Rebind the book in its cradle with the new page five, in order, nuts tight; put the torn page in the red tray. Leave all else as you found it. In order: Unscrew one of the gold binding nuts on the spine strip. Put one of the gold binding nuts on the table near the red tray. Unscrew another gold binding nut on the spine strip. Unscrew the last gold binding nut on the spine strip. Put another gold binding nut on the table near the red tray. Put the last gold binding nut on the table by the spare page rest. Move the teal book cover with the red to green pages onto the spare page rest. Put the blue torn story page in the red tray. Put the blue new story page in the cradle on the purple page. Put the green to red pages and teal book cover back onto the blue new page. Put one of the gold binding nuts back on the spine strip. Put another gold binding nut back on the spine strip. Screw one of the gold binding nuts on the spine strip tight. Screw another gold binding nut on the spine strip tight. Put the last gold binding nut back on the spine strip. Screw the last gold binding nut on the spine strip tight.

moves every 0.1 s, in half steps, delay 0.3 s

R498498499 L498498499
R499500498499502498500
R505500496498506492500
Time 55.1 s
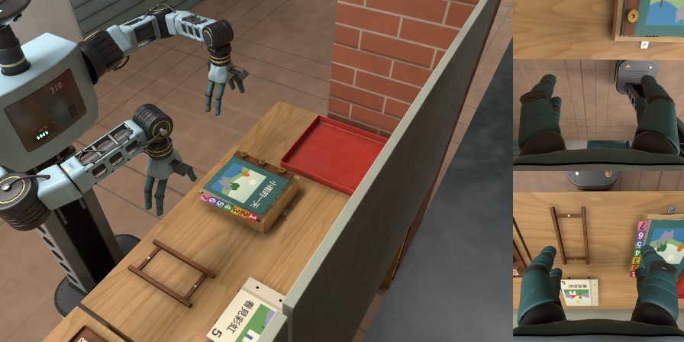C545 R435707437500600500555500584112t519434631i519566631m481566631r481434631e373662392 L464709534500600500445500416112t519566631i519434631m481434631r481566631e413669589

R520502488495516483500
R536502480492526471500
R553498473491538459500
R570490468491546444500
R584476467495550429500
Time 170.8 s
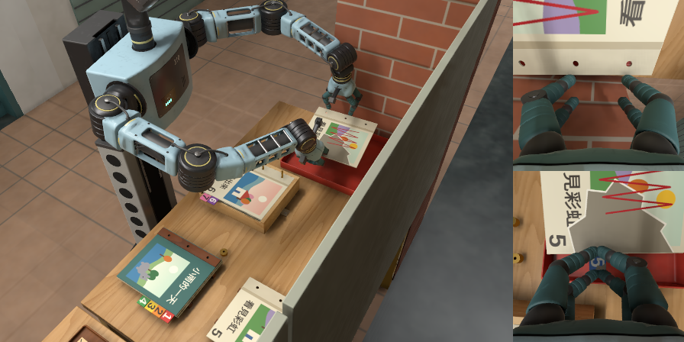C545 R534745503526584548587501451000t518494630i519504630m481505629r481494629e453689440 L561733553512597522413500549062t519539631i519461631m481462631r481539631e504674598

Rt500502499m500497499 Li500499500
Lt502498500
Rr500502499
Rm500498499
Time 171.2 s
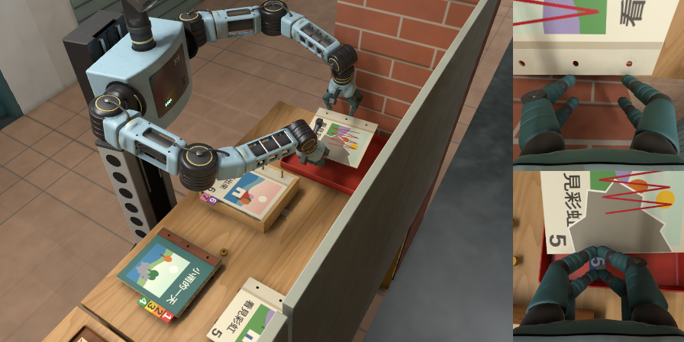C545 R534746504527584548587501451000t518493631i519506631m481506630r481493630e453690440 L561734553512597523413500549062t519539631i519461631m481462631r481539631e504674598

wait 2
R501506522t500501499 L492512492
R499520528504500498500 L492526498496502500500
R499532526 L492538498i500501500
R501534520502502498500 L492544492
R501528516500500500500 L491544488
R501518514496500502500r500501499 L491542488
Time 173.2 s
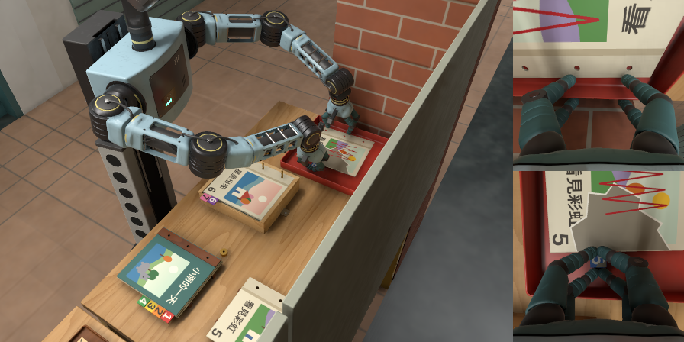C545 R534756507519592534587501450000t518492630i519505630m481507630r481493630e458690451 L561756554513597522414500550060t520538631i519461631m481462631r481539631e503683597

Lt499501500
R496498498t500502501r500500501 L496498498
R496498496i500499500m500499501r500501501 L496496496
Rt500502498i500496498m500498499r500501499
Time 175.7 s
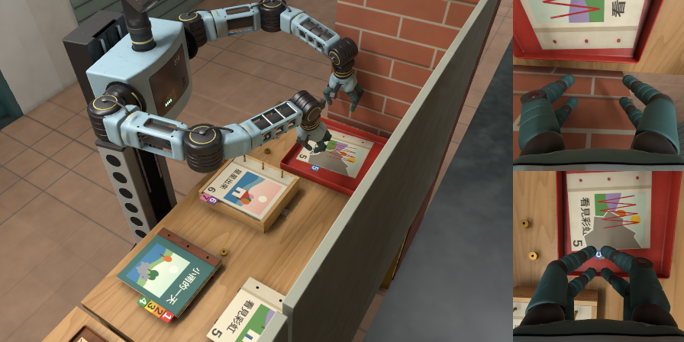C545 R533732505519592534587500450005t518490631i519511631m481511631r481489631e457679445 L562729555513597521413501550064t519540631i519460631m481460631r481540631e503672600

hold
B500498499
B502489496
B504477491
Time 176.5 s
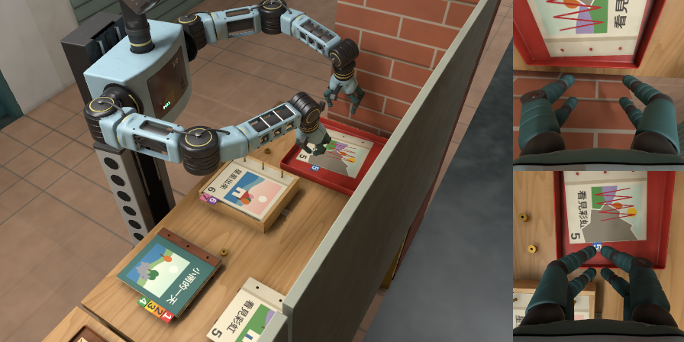C545 R531731494520592533585501448004t518490631i519511631m481511631r481489631e453678435 L561729543513597520414500552064t519540631i519460631m481460631r481540631e503671588

B508438475
B508438475
B508442477
R496498501 B508448479
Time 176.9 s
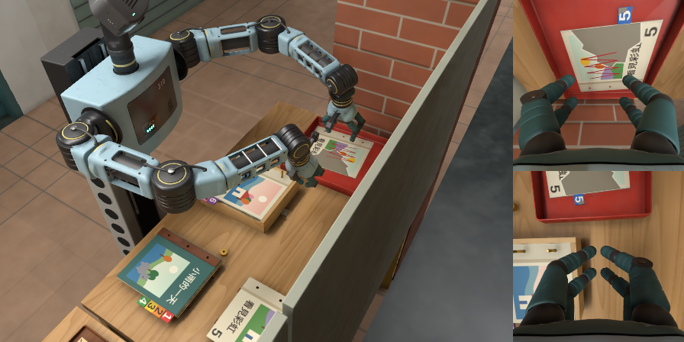C545 R523731463522592533582501443004t518490631i519511631m481511631r481489631e444678414 L555728511514597520418500557064t519540631i519460631m481460631r481540631e501671565

B506455482
R499498504498500500500 B505465486
B503477491
B501490496
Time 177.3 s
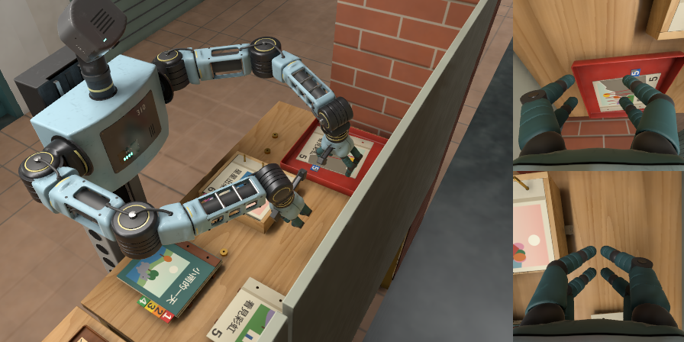C545 R512731430524592531578501437004t518490631i519511631m481511631r481489631e429678386 L547728475515597519422500562064t519540631i519460631m481460631r481540631e497671532

hold
hold
hold
hold
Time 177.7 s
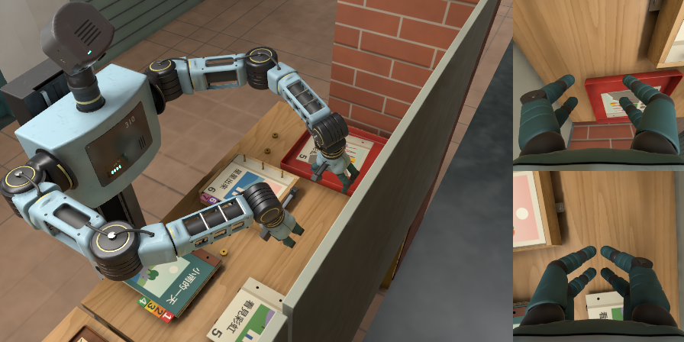C545 R507731419525592530576500435004t518490631i519511631m481511631r481489631e422678375 L544728464516597519423500564064t519540631i519460631m481460631r481540631e494671519

R495500495
hold
hold
hold
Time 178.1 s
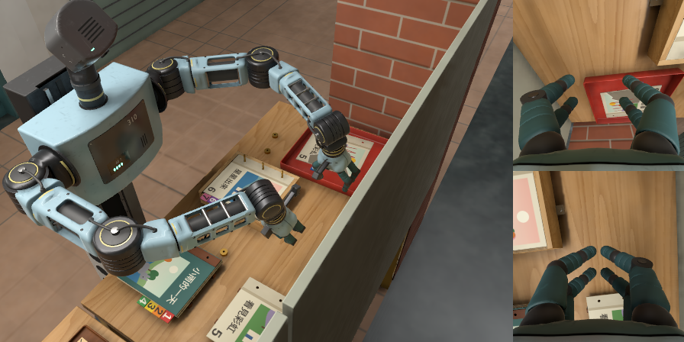C545 R507731420525592530576500436004t518490631i519511631m481511631r481489631e422678375 L544728465516597519423500564064t519540631i519460631m481460631r481540631e494671519

hold
hold
R477508462497498503500t500504500i500497500m500497500r500504500 L476508467497498503500t500498500i500501500m500501500r500498500
R456516426493496506500t500506500i500496500m500495500r500505500 L454520433492496508500t500496500i500506500m500506500r500495500
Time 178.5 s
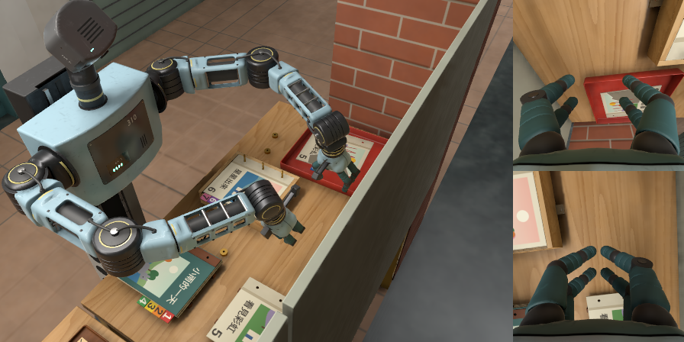C545 R507731420525592530576500436004t518490631i519511631m481511631r481489631e422678375 L544728465516597518423500564064t519540631i519460631m481460631r481540631e494671519

R442522398492496508500i500496500m500495500r500505500 L438526409488496509500t500499500i500501500m500501500r500499500
R439524393492496508500i500496500m500496500r500504500 L435528404486496511500
R439524395490494509500t500504498i500495498m500495498r500506498 L436528408486494509500r500501500
R440524397490494509500t500505498i500494498m500494498r500507497 L436530410486494511500i500499500
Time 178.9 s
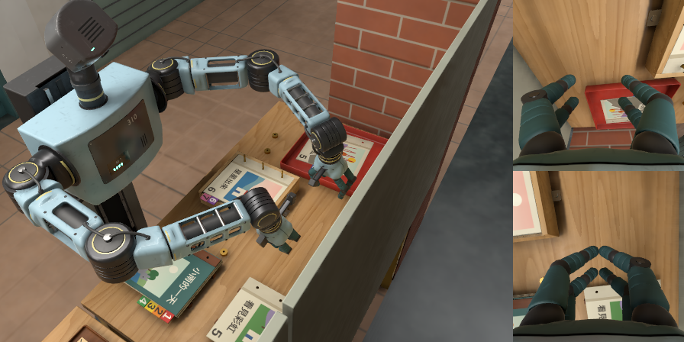C545 R502734410522594527577500437000t518494632i519508631m481507631r481493631e417679368 L538731455512598515422500563059t519538631i519463631m481463631r481538631e494673514

R442524398490494509500m500494497 L436528410486494509500
R442524396490496509500 L436530408486496511500
R442524396488496509500 L438528407486496509500
R442524396488496509500 L438528409486494509500
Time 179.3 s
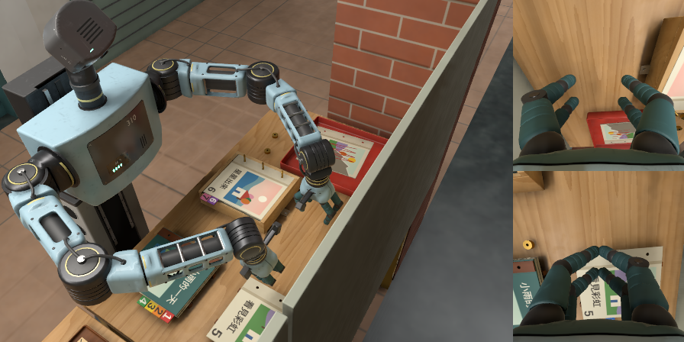C545 R492738393517596523579500439000t518495631i519507631m481506631r481494631e410679361 L528736440506600508420500560061t519539631i519461631m481462631r481539631e494676507

R442524398488494509500 L442526415486494509500
R442522400490494509500m500495498r500505497 L443526423488496509500
R446522406489496507500t500503498 L451522431489496507500
R449520411489496507500 L458520440489498505500
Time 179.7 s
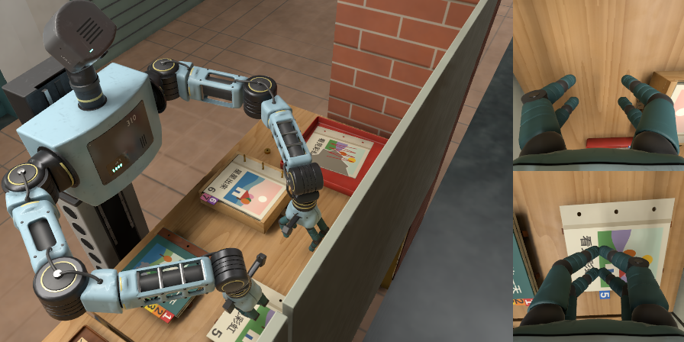C545 R482743373512598516581500441000t518495631i519508631m481506631r481494631e401680354 L517742422500600500418500557061t519539631i519461631m481462631r481539631e492680496

R456518422491496506500r500505498e475496489 L467514452491498504500
R461514435493496506500i500495498m500496498 L473512463493498504500
R470510447493498504500 L480508474495498503500
R476508458495498503500r500505498 L486506483
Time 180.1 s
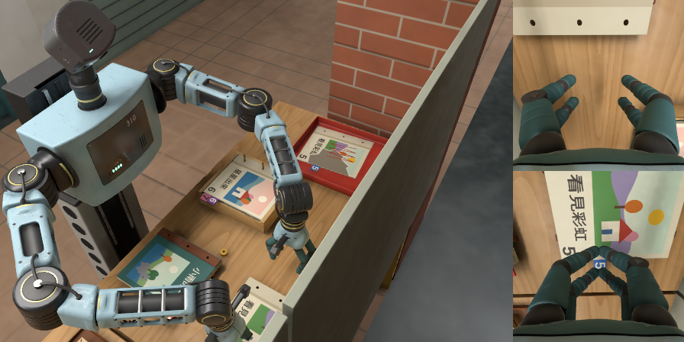C545 R472747355507599511583500444000t518495631i519507631m481506631r481494631e393681350 L508746409495600493417500556061t519539631i519461631m481462631r481539631e488683487

R481506470495498503500i500496498
R485504481 L496500499
R492502492t500503499
Ri500496498
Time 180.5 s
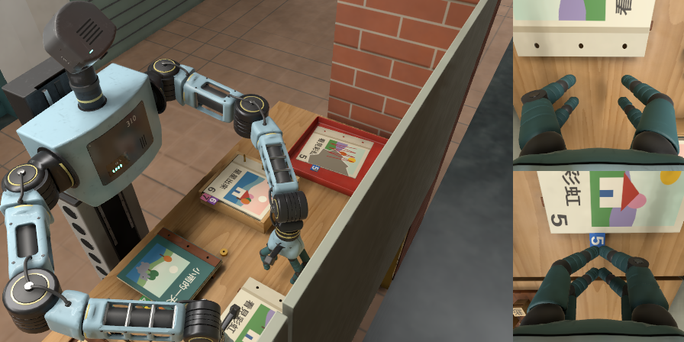C545 R467749345505600507584500445000t518495631i519507631m481506631r481494631e389680349 L505748404493599491416500555061t519539631i519461631m481462631r481539631e485685482

hold
Rr500504498
hold
Rt500502498
Rm500497498
hold
Ri500497498
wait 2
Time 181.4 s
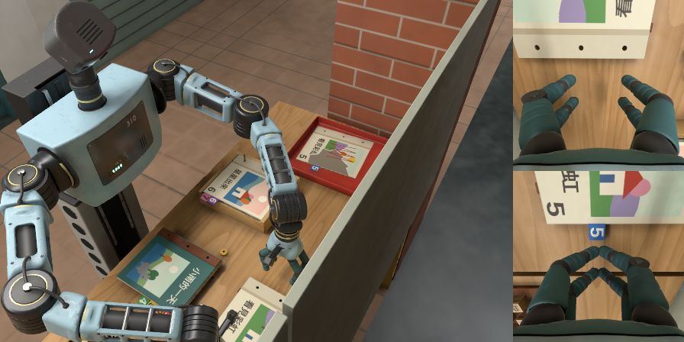C545 R465750343504600506584500446000t518494630i519507631m481507630r481494631e388680349 L505748404494599491416500555061t519539631i519461631m481462631r481539631e485685482

hold
hold
R501498504 L501500506
R501498506
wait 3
R494512501 L491514496498500500500
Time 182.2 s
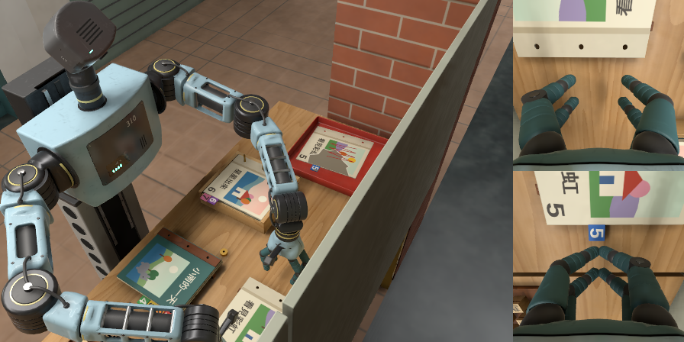C545 R466750343504600506584500446000t518494630i519507630m481507630r481494631e388680349 L505748404494599491416500555061t519539631i519461631m481462631r481539631e485685482

R492528502498502500500 L485530489
R495538503 L485540489
R499538504 L490540492
R499526504 L495530497
R502514508 L494516499
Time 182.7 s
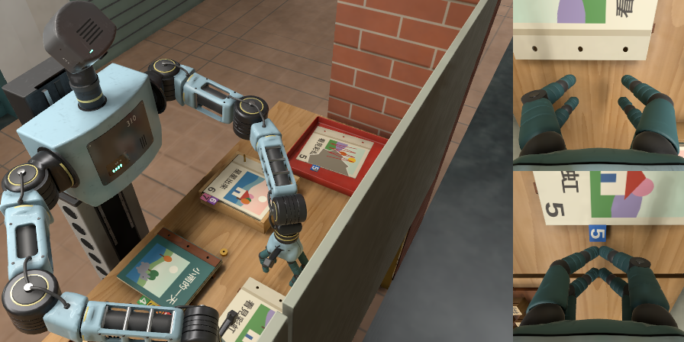C545 R465752343504600506584500445000t518494630i519507630m481507630r481494631e388681349 L504750403493599490416500555061t519539631i519461631m481462631r481539631e485686481

R506504515t500504499i500494498m500494498r500506497 L490506494
R509500521t500506498i500492497m500492496r500508496 L487500489
R508498517t500505498i500493497m500493497r500507497 L490498490
R507496513t501505498i500492497m500492497r500508497 L492496492498500500500
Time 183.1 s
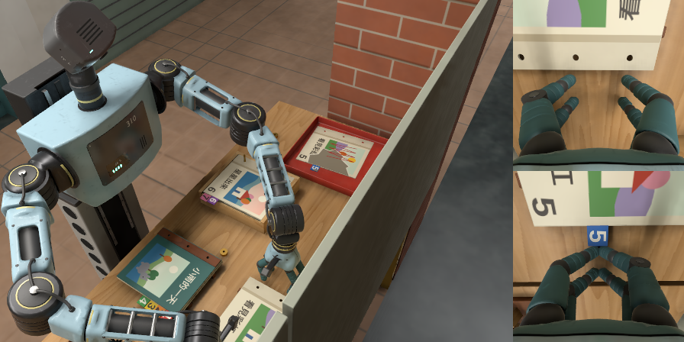C545 R465758344504600506583500445000t518494630i519507630m481507630r481494631e389683349 L503757401493599490416500555061t519539631i519461631m481462631r481539631e483689479

R507488511t501506497i500490496m500491496r500510496 L492488492
R507482511t501508497i500489495m500489495r500511495 L490480494
R505482513t501509496i500487494m500487494r500513494 L488480494
Rt501510496i500485493m500485493r500515493 Lt502500500
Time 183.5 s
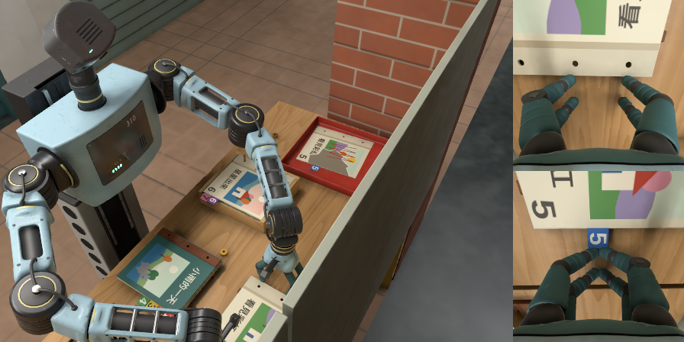C545 R466758345503600505583500444000t518495630i519507630m481506630r481494630e390684349 L502757400494599491416500554061t518539631i519462631m481462631r481539631e482689478

Rt501511495i500483492m500484492r500516492
hold
hold
Lt503499500
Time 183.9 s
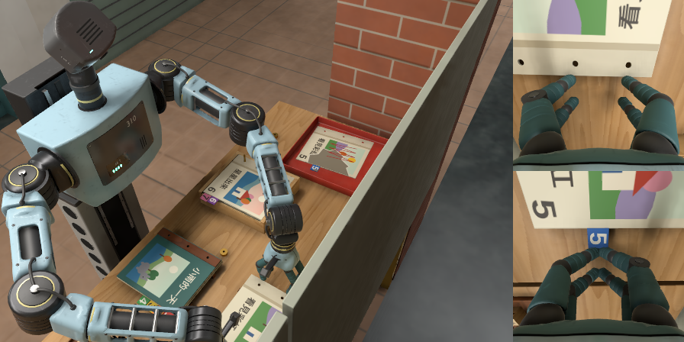C545 R466756345503600505583500444000t518496630i519507630m481506630r481495631e389683349 L502754400494599490416500554061t517539631i519461631m481462631r481539631e482688478

Li500499500
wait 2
R504478520 L489478498
R504460526 L489460507
R502444534 L487446515
R500442543 L485444524
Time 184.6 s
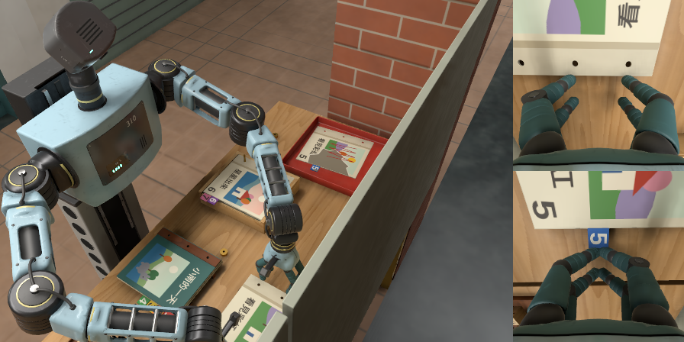C545 R466756345503600505583500444000t518496630i519507631m481506630r481495631e389683349 L502754400494599491416500555061t518539631i519461631m481462631r481539631e482688478

R496450562 L481450543
R494460583 L480458564
R492468600 L477468581
R490474611 L476474592
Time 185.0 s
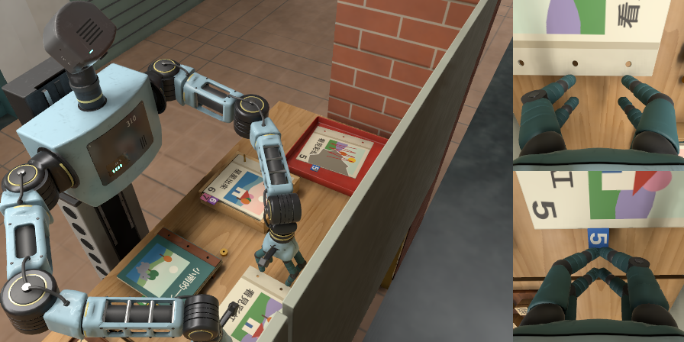C545 R465748348503600505583500444000t518496630i519507631m481506630r481495631e387680348 L502747404494599490416500555061t518539631i519461631m481462631r481539631e486685483

R489478613e513486503 L474478594
R489480613 L474480594
R488480611 L476482592
R486482612 L476482592i500499501
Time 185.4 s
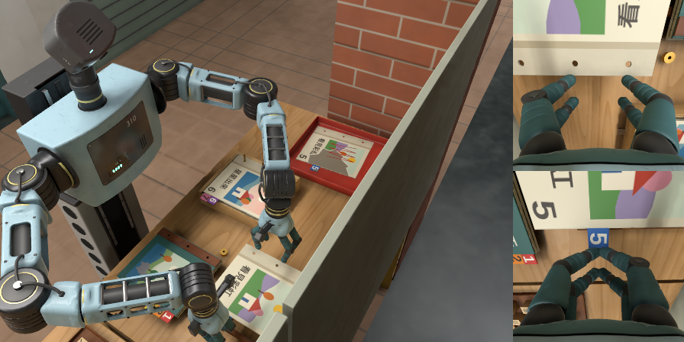C545 R463742362503600504583500444000t518496630i519507631m481506630r481495631e386677348 L499741418494599490416501555061t518539631i519461631m481462631r481539631e492682500

R487482614 L474482592e494488592
R487482614 L474482594e488488591
R487480614 L474482594e482484592
R486482612504496499500 L474482594i500499500e475488590
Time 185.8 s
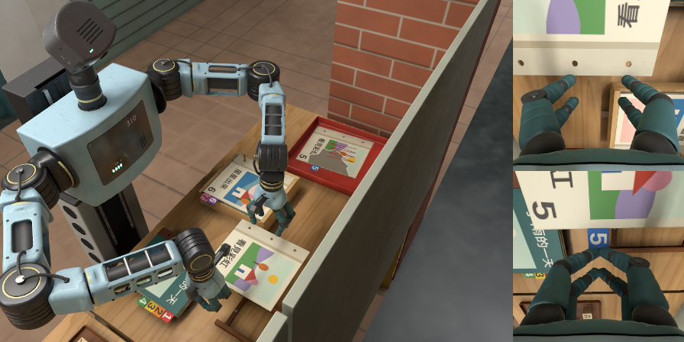C545 R460739381503600504583500444000t518496630i519507631m481506630r481495631e388675348 L496738436494599490416501555061t519539631i519461631m481462631r481539631e494681518

R486482612 L474482592
R486482612 L476482592
R488482609 L475484590
R488486607 L475488588i500499499
